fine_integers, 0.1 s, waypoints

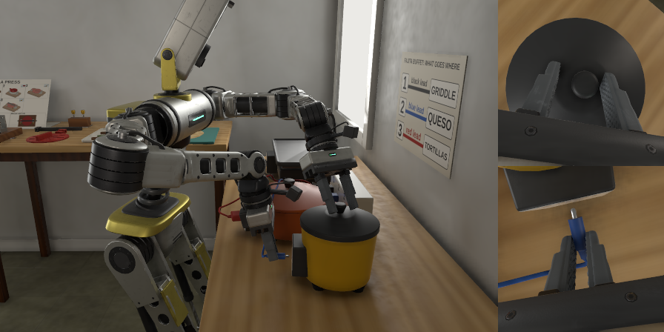R 375 -233 57, 25 5 -97, 19 -98 0, 12. L 518 -205 174, 39 -45 -81, -75 -66 1, 44. Base. Camera 552 -1026 504, -27 92 -29, 96 28 -1
37525,-23296,5745,-30751,-3016,-4036,1233,51806,-20533,17381,25171,-11255,8196,4384,0,0,0

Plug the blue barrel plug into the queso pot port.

38541,-23213,5745,-30758,-3044,-3904,50,51837,-20504,16169,25324,-11400,8084,0,-36,-4,1
